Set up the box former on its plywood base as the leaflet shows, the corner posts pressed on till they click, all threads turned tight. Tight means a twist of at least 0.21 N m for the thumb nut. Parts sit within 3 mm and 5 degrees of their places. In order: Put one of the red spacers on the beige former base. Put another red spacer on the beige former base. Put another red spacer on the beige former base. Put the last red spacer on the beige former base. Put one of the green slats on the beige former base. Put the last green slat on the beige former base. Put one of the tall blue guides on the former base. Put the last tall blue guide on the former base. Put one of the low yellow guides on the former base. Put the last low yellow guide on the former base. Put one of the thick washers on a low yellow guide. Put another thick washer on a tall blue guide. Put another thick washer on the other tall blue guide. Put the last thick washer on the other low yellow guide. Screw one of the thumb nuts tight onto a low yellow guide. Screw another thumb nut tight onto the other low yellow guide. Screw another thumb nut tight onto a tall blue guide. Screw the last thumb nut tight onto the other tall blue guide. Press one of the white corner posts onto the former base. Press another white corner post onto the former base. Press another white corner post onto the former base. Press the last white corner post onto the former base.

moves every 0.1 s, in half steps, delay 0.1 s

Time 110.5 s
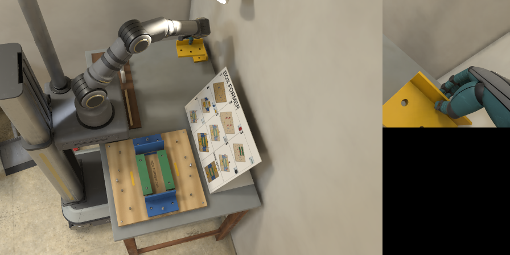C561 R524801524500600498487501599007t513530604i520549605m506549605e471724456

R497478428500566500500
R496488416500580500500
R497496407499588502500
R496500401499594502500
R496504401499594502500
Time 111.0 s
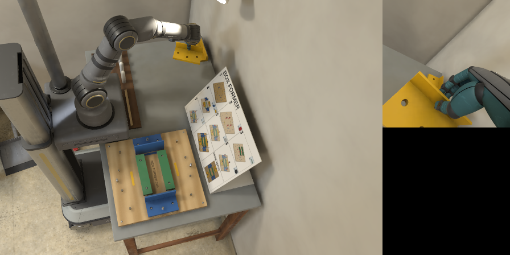C561 R523798510499600499532502595007t513530604i520549605m506549605e458713448

R497504404500590500500
R496506413498584499500
R498506424498574499500
R498506434500564500500
R500506442500556500500
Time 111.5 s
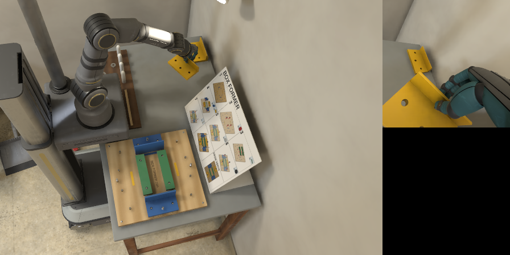C561 R522799493498600499578502562007t513530604i520549605m506549605e446709444

R501506445500552500500t502519492i498491497m498490495
R500506447500552500500
R499506444500554500500
R500506440499558502500
R500506435499564502500e476500515
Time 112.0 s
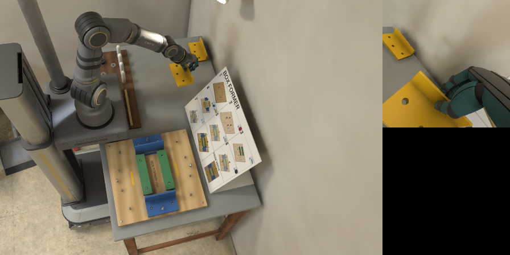C561 R522801483498600500595502532007t513530604i520549605m505549605e441708443

R500508425499574502500
R499510415498584499500
R500512406498590499500
R501512402498594499500
R499512401498596499500
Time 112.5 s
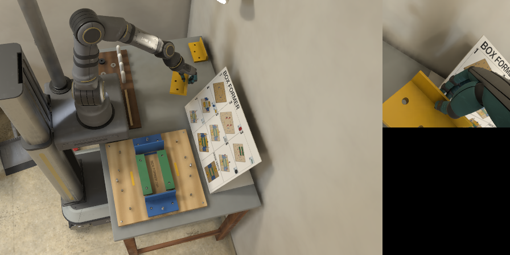C561 R521803468497600501598503483007t513530604i520549605m504549605e437708449

R497514400498598499500
R496514401498596499500
R496516401499596502500
R496518401499596502500
R496518401499596502500
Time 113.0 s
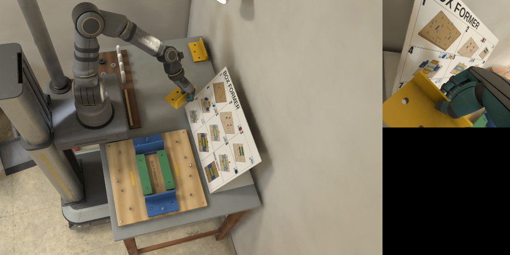C561 R520806450498600502569503428007t513530604i520550605m504549605e439713460

R496520401499596502500
R496518401500596500500
R496520401500596500500t501519492i498489496
R496520401500596500500
R495522403500594500500
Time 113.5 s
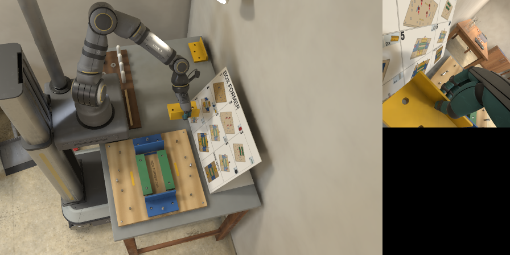C561 R520809433500600503519503402007t513530604i520549605m504549605e447718467

R495522403500594500500
R496522401500594500500
R496522401500594500500
R496524401502594501500
R496526401502594501500
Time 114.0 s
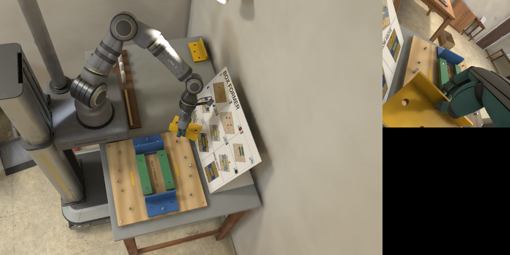C561 R519813415501600502458503409007t512530604i520549605m504549605e465727467

R495528403500592500500
R496528406500590500500
R496530416500582500500
R497534426501572498500
R497540443501554498500
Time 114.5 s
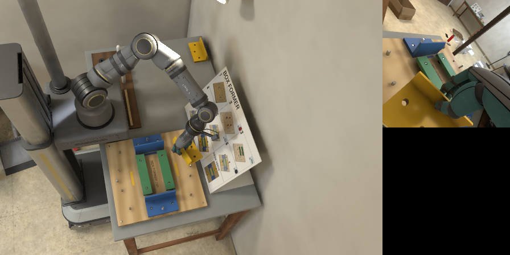C561 R518819395502600501411503454007t512530604i520549605m504549605e485741454

R496544459500538500500
R497536476500522500500
R499522487
hold
Rt501518493m500491496
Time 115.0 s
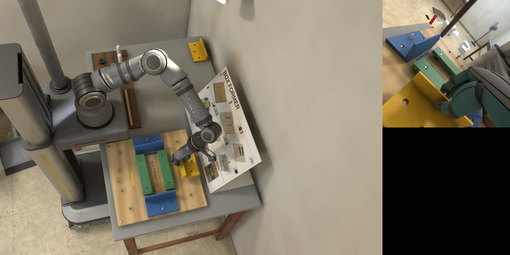C561 R518826389502600501404503474007t512530604i520549605m504549605e490746447

hold
hold
R499502502496500499500
R496506502492500497500
R496510502t501518493i499491497
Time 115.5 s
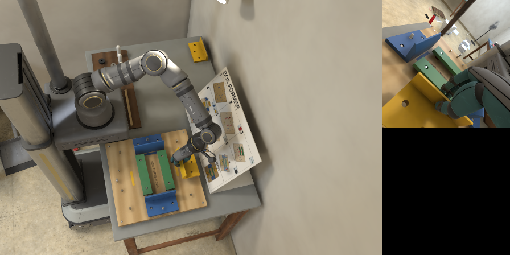C561 R518826388503600501403503474007t512530604i520549605m505549605e490746447

R497512501496500499500
R500514500
R500516500t501516494i498492497m500492496
R500516500
R500516500t501515494
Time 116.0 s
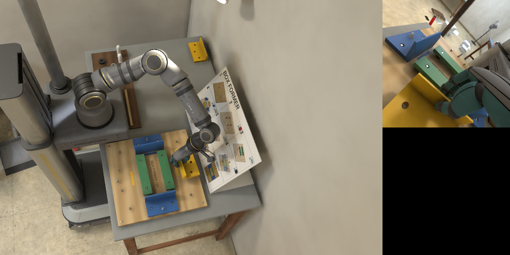C561 R517829389503600498403502474007t511530604i520548605m505549605e490747449

R500518500
R501518498t502516494i499491496m499490495
R501520498t502518493i498489495m499488494
R503520499t503519492i498487494m499487493
R502520501t503520491i497486494m499485492
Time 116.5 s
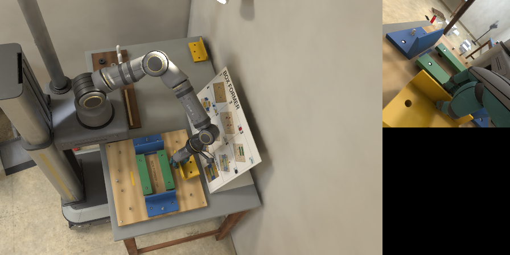C561 R517832389503600498403503474006t511532603i520550605m505551606e491749448

R503520502t504521490i498484493m499484491
Rt504522490i497482492m500482490
Rt505523489i497480491m501480489
Rt505524488m503479488
Ri498478490
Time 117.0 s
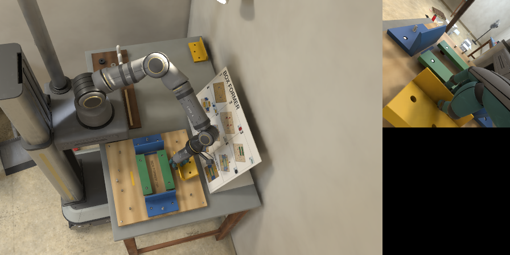C561 R517834389504600498403503474006t510534602i518552606m503552606e491750448

Ri499478490
hold
R503500499
R503482499t504522489i496479490
R503462499t504521491i495480491m499479488
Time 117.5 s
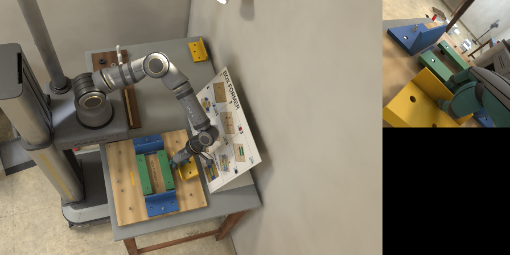C561 R517834389504600498403503474005t511534602i521551606m505552606e491750448

R503448499t504520491m499480488
R503444502t504520491i494483492
R500458500t505521491i493492496m497485491
R500474500t507519493i495497499m497489494
Rt508518494i496498500m498490496
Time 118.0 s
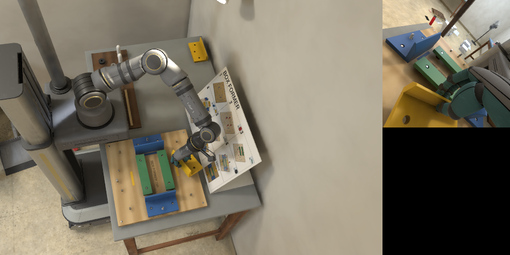C561 R518826389503600498403503474006t509528604i522544603m506549604e489746449

Ri497495498m499491496
Rt505519493i498493497
Rt502517494m499493497
R500500500500498500500t501516494m499494497
R498506499504494501500t501517494
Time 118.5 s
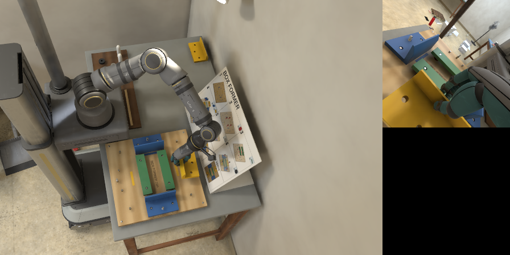C561 R518825389503600498403502474007t514529604i520548605m505548604e489746449

R495514497508490498500
R495516497510492499500t502518493i498491496m500493496
R497516498t503519492
R498514499
R498516499t503521491i498490496m500492496
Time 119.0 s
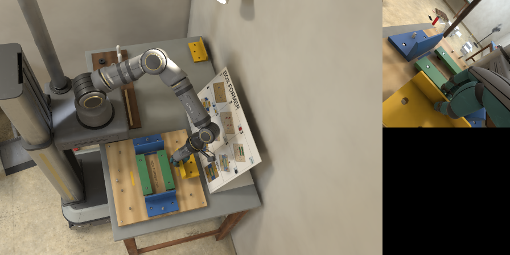C561 R517828389503600502405504470007t513529604i520548604m505548604e490746448

R500516500t503523490i498489495m499491495
R500516500t503524489i498488495m499490495
R500516500
R500518500
R500518500
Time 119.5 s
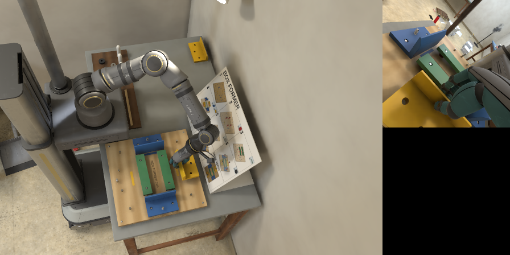C561 R517831389503600502405504470006t513529604i521548604m505548604e491747447

R500518500
R500518500t502522490
R500516500
R502512501
hold
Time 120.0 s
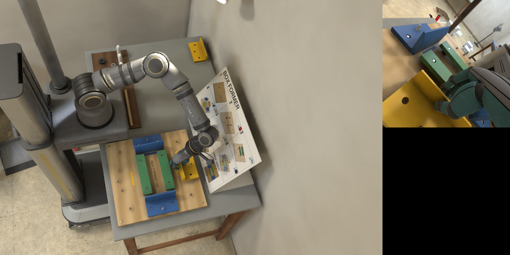C561 R517834389503600502405504470006t513529604i521548605m505548604e491749447

R500502500t502522491i497489496m500491496
hold
hold
hold
Rt502520492m499492496
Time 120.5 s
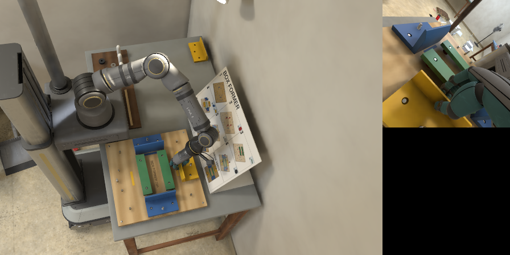C561 R517835389503600502405504470006t513529604i520548605m505548604e491749447

Rt502519492i497490495
R500500500t502519493i498490496
hold
Rt502521492i498489496
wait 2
Rt501511496i499494498m500496498
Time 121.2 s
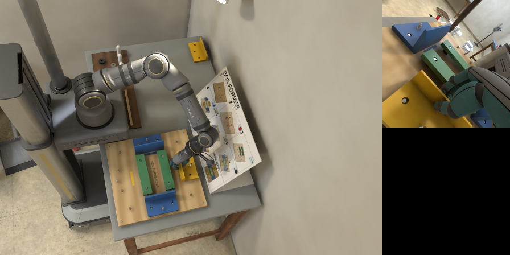C561 R517835389503600502405504470007t513529604i519548605m505548604e491749447

R500498500t501500500i501500500m500499500
Rt500499500i501501500m500501500
Rt500499500i501502500m500502500
R500494500t500499500i500502500m500503500
R500488500t500498500i500503500m500503500
R498466499t500493499i500507500m500507500
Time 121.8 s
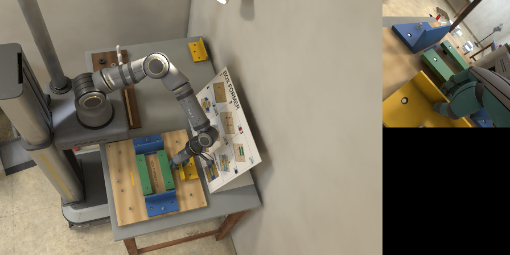C561 R517835389503600502405504470012t513526605i520551605m505551604e491749447

R499442502500498500500t500494500m500506501
R502410511499492502500t500496500i500505500m501505501
R506392528499484502500
R511396563497466505500
R516412595496448507500m500501500
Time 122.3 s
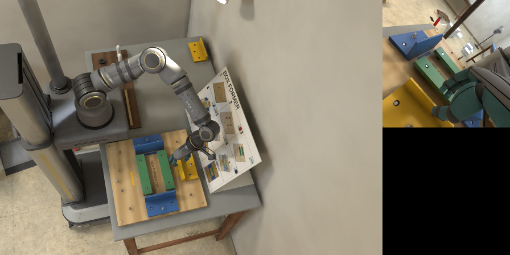C561 R517821391503600502406504466025t513520604i520558605m505557605e486740451

R521436630493430510500e423458593
R524452651493418510500e414466596
R527466665491410511500
R526474669491408511500
R528480670489406509500
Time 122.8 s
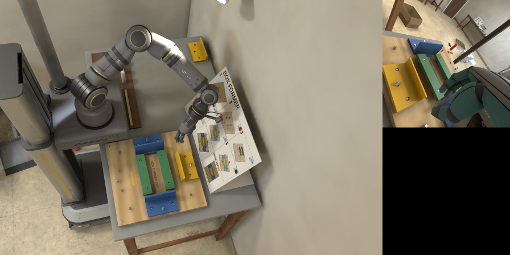C561 R522810416498600497433496426025t513520605i520558605m505558605e470733469

R526484669488406507500
R525488671488406504500
R525492671488406504500
R525496671487406501500
R525498671487406501500
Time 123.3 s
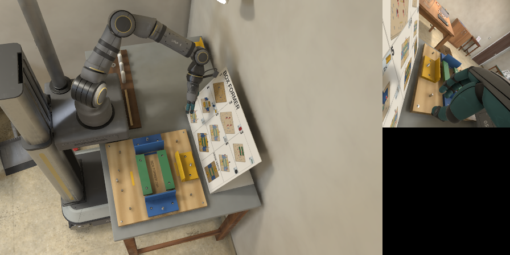C561 R527807448498599487488487402025t513520605i520558605m505558605e455733479

R525500671488406497500
R524502670488406497500
R524504670489406495500
R524508670490406493500
R525510668491406492500
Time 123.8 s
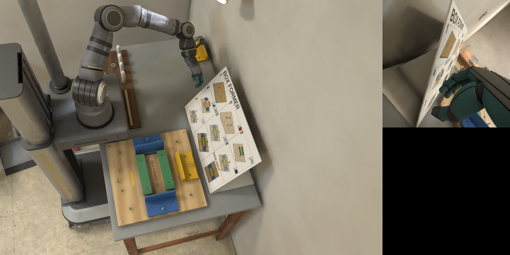C561 R532807480509598481547479414025t513520605i520558605m505558605e445736485

R523512667492406490500
R523516667493406488500
R523518667494406487500
R524524665496406488500
R526528662497406486500
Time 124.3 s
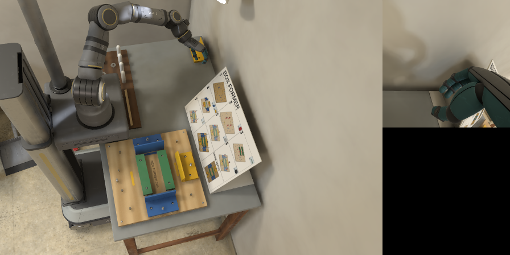C561 R537810512526596486586470458025t513520605i520558605m505558605e441741489

R525534654499410487500
R524540644502416487500
R520550624502426489500
R518560603503438492500
R515566570503456495500
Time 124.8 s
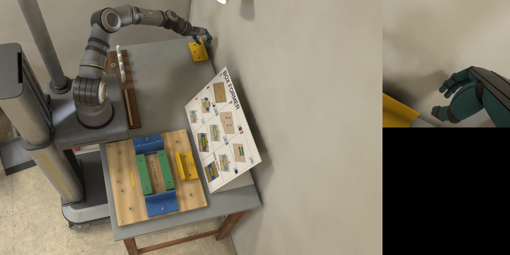C561 R541816539536593501593464505025t513520605i520558605m505558605e443749492

R511566541502472497500
R508548517
hold
hold
hold
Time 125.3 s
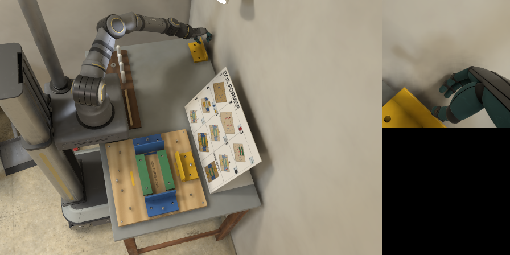C561 R543827549538592509589461524025t513520605i520558605m505558605e445759495

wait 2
R501500498
R502508497
R504522498
R505536496
R504544498
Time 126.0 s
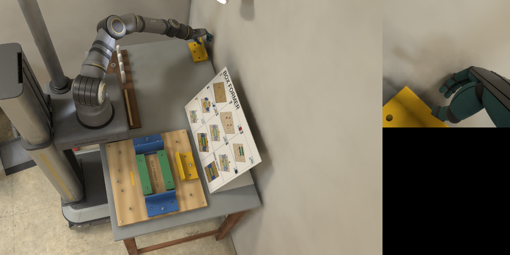C561 R543829549538592510589461524025t513520605i520558605m505558605e446761495

R501548498
R501548498
R497542498
R491528496
R478514493502500501500
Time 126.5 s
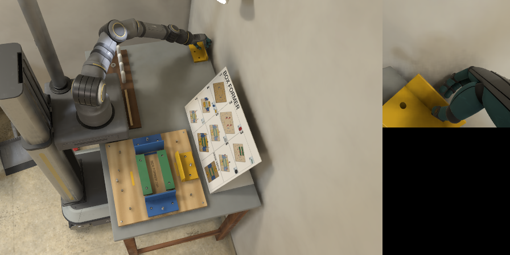C561 R543837549538592509589461524025t513520605i520558605m505558605e446768496

R463504487499500504500
R463502487497500515500
R473506489493500529500
R493508496489500541500
R511508502488500547500
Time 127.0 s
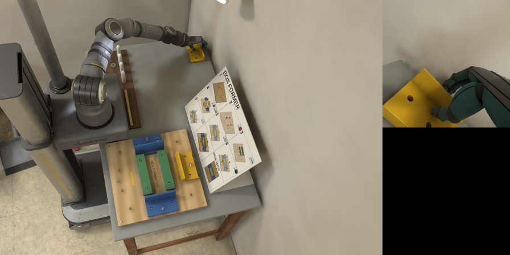C561 R538839547530595508592469524025t513522604i520559605m505559605e448761495

R517504507488498543500i499498500
R516500506493498529500t499496501m500497499
Rt500496501i499498500
Rm500499500
R503498499501500503500
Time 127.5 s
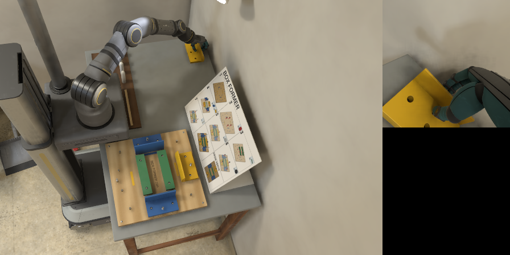C561 R539840548509600502596491526025t512520604i519558605m505557605e462757488

Ri501500500m500501500
Rt501499500
Rt501500500
Rt500507500i500495500m500494500
Rt500511500m500490500
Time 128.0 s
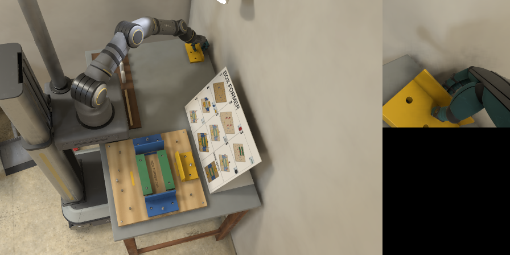C561 R539840548508600502596491526024t513520605i520557605m505557605e463757488

Rt500506500i500495500m500493500
Rt500506500i500494500m500498500
Rt500504499i500498500m500499500
Rt502518493i498492497m499492496
Rt504530484i497486493m499485492
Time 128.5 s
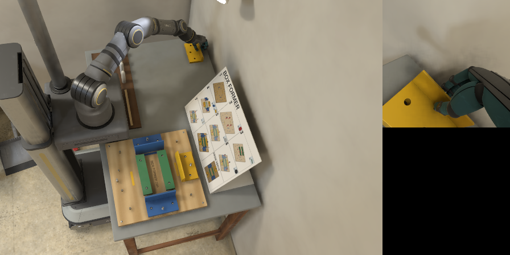C561 R539840548508600502596491526008t513530604i520551605m505551605e463757488

Rt504530483i497484492m499484491
Rt504529484i498484493m499484492
Rt504530484i498483493
Rt504529484i497484493
Rt503528485i495486494
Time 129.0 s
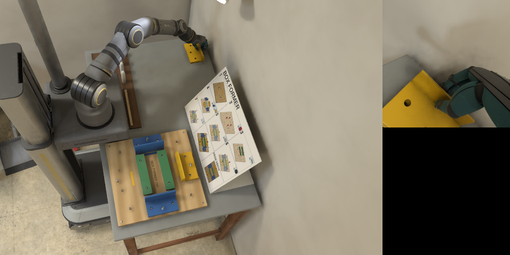C561 R539840548508600502596491526006t513531604i523549605m507550605e463757488

Rt503525487i495489495m497486493
Rt503522490i498489496m498487494
Ri499489496m499488495
hold
Rt502521491
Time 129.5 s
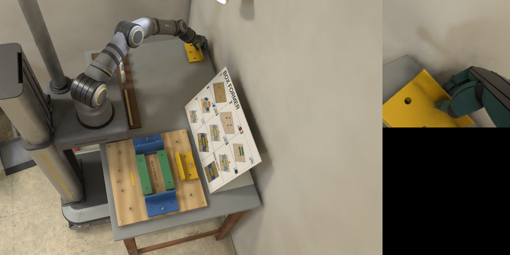C561 R539840548508600502596491526006t513531604i520550605m506550605e463757488

R501498496t502520492i498490496m498489495
Rt502519492
Rt502519492m499490495
R501498498t502518492
Rt502519492m499490495
Rt502520492
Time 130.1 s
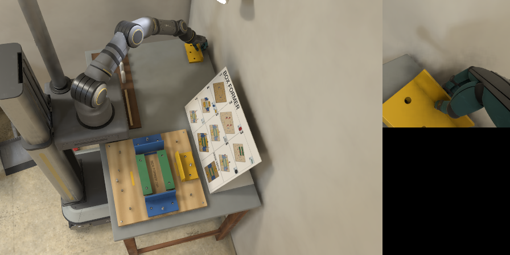C561 R539840548508600502596491526007t513530604i519550605m506549605e463757488

Rt502522490i499490496m499489494
R501494498t502523490i499489496
R499474497
R500448493
R501416474
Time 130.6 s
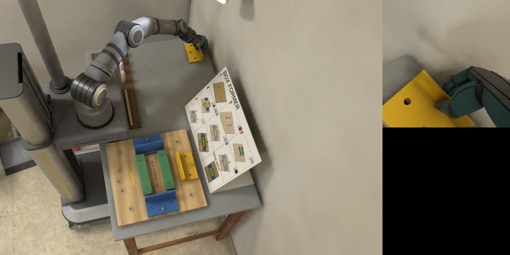C561 R539837547509600502596491526006t513530604i520549605m507549605e463755487

R505396450
R506380422499500502500t502521491i498491497
R508372402
R507370389499500504500
R507370382
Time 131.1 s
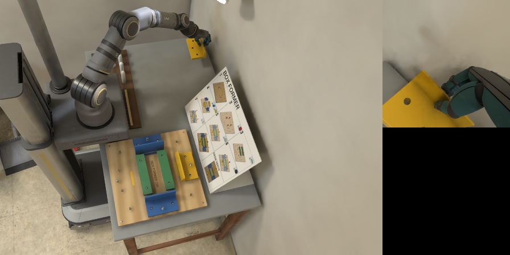C561 R540819536508600502596491526006t513530604i520550605m507549604e460739481

R509374379499500504500
R508374376t501520491m498490495
R510376374498500503500
R510380374498502503500
R508390380
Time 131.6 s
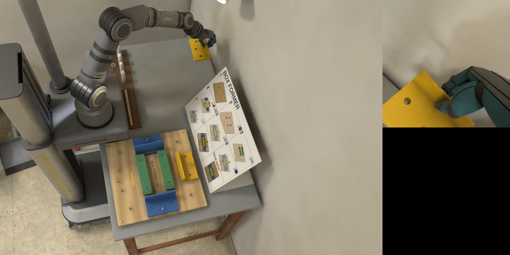C561 R542793512506600502596493525006t513530604i520550605m506549605e456717459

R508406390498500503500
R506436408498500503500
R506464430
R504484455
hold
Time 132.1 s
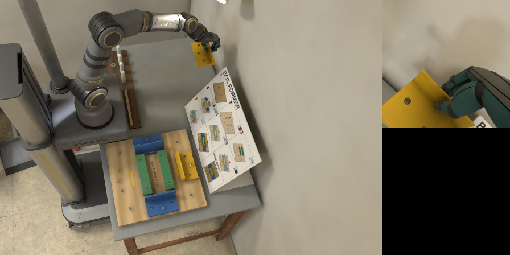C561 R543781495505600501597495525006t513530604i520550605m506549605e451711447

hold
R501498496499500502500
hold
hold
R501500498
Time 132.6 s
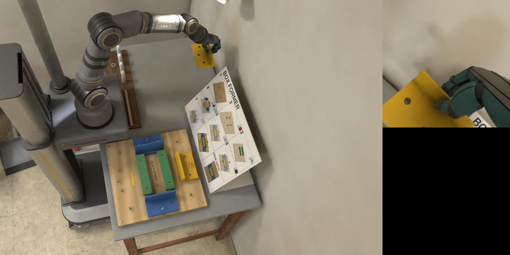C561 R543781494504600501597496525006t513530604i520550605m506549605e451711447

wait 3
R501500498
hold
hold
R501500498 B499499500
B494495500
B486490500
B478484500
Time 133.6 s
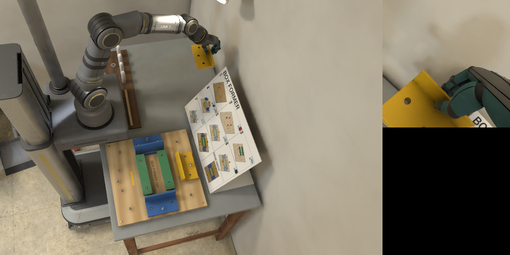C561 R541781492504600501597496525006t513530604i520550605m506549605e450711444

B471479501
B465473501
B459469501
B453465501
B448462501
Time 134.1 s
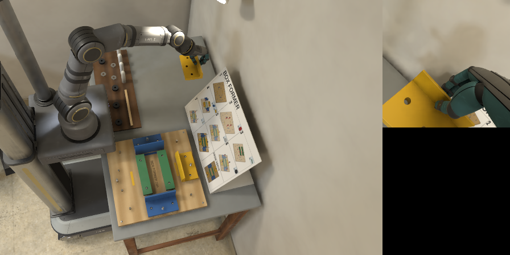C561 R529781476504600501597496525006t513530604i520550605m506549605e439711431

B445459501
B442457501
B440455501
B439454501
B440455501
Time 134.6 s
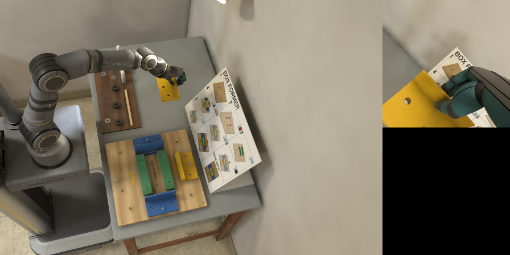C561 R503781446504600501596496526006t513530604i520550605m506549605e412711398

B441456501
B443457501
B446459501
B450463501
B455467501
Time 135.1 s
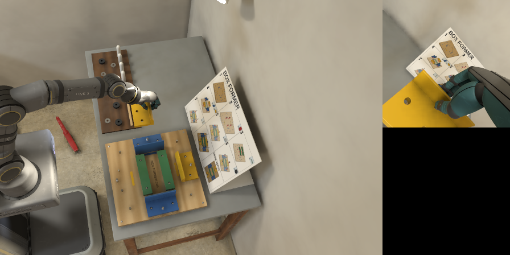C561 R483781421504600501596496526006t513530604i520550605m506549605e394711376

B461471501
B468475501
B474481500
B481486500
Rt500521491i499491496m499489495 B489492500
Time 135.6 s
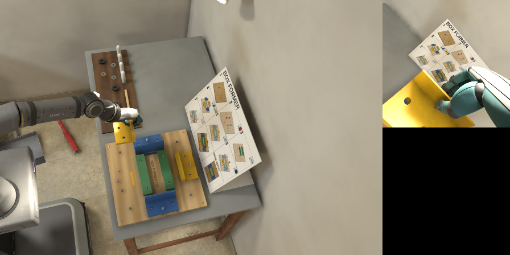C561 R470781404504600501596496526006t513530604i520550605m506549605e380711357

hold
hold
hold
hold
hold
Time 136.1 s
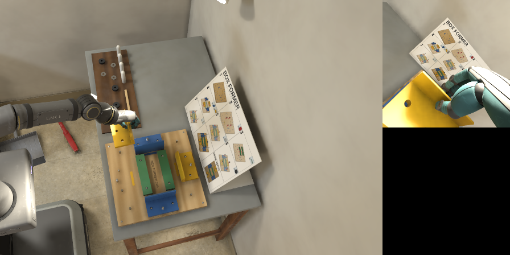C561 R468781403504600501596496526006t512530604i520549604m506549605e378711355

R501500498
R501510498t502522491m498488494e500510500
R501524498e500526500
R501544498e500544500
R501560498e502556501
R501570498e503560502
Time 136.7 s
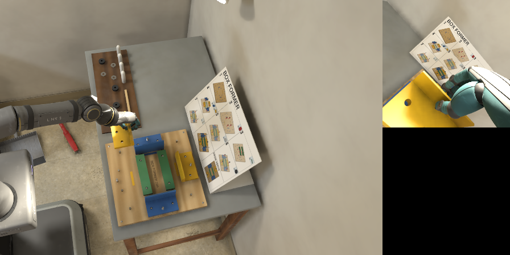C561 R468785403504600501596496526006t512530604i520549604m504549605e378716355

R501568498e502560501
R500562500e502560501
R500558500m501490495e500560500
R500558500e500560500
R501556498e500560500
